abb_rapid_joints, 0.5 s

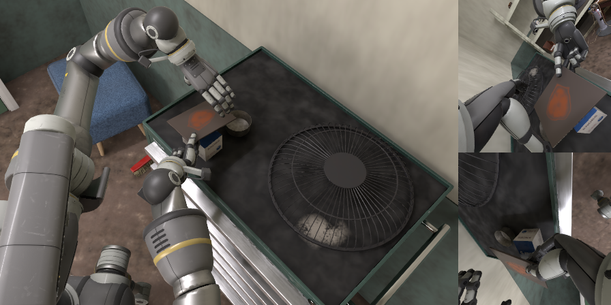R joints 126 -2 -83 112 -120 48 45, 472 315 111, 13 99 7, 1 7 -100, 0, tips 13 33 104, 20 44 106, 6 44 104, -9 36 47, -18 35 43. L joints 147 102 -77 119 112 -85 -27, 495 406 147, 20 12 -97, -69 72 -5, 81, tips 13 31 89, 18 -110 90, 3 -110 91, -10 -111 88, -26 -105 70. Torso joints 130. Camera 587 -227 875, -3 55 -83, 100 6 0
T_ROB_R: MoveAbsJ [125.9,-1.7,-83.3,112.0,-119.7,47.9,44.6], vmax, fine, tool0;
T_ROB_R: g_MoveTo 0.0;
T_ROB_R: Set_thumb [13.3,32.9,104.4];
T_ROB_R: Set_index [20.3,43.9,106.0];
T_ROB_R: Set_middle [5.9,44.4,104.4];
T_ROB_R: Set_ring [-8.8,35.9,46.7];
T_ROB_R: Set_little [-18.2,35.1,42.7];
T_ROB_L: MoveAbsJ [147.4,101.7,-76.6,118.9,112.0,-84.9,-27.2], vmax, fine, tool0;
T_ROB_L: g_MoveTo 80.6;
T_ROB_L: Set_thumb [12.8,31.2,89.1];
T_ROB_L: Set_index [17.9,-109.9,89.5];
T_ROB_L: Set_middle [3.1,-110.4,90.6];
T_ROB_L: Set_ring [-10.3,-111.3,87.7];
T_ROB_L: Set_little [-25.9,-105.1,69.6];
Set_torso [130.5];

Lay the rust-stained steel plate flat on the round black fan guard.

T_ROB_R: MoveAbsJ [125.6,-0.2,-83.1,110.8,-119.4,48.1,43.8], vmax, fine, tool0;
T_ROB_R: g_MoveTo 0.4;
T_ROB_R: Set_thumb [17.7,66.2,84.2];
T_ROB_R: Set_index [15.1,25.2,96.8];
T_ROB_R: Set_middle [4.0,29.7,96.2];
T_ROB_R: Set_ring [-9.0,36.1,46.3];
T_ROB_R: Set_little [-17.8,35.1,42.7];
T_ROB_L: MoveAbsJ [147.3,101.7,-76.6,118.9,111.9,-84.8,-27.1], vmax, fine, tool0;
T_ROB_L: g_MoveTo 80.2;
T_ROB_L: Set_thumb [12.7,31.3,88.9];
T_ROB_L: Set_index [17.9,-110.2,89.2];
T_ROB_L: Set_middle [3.0,-110.4,90.5];
T_ROB_L: Set_ring [-10.2,-111.5,87.4];
